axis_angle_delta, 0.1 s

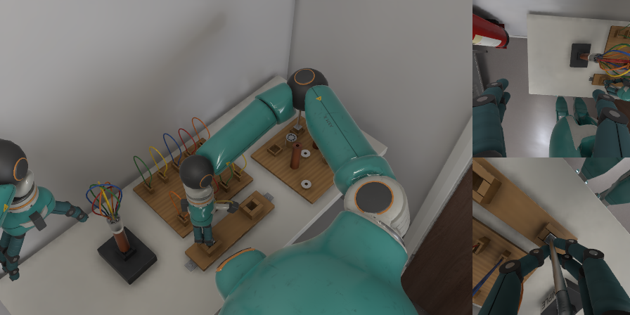R 357 -95 73, -8 3 -100, -67 74 8, 0, tips 0 -8 145, 12 11 147, -12 4 145. L 430 209 352, 2 1 -100, 0 -100 -1, 126, tips 0 75 145, 12 -74 147, -12 -74 147. Base. Camera -105 275 1155, 42 -43 -80, -72 -70 0

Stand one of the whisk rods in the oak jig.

right position: 0.0 0.0 0.0; gripper: 0.8; thumb: 0.0 -0.5 0.0; index: 0.0 0.4 0.0; middle: 0.0 0.5 0.0
left position: 0.0 0.0 0.0
base: 0.0 0.0 0.0
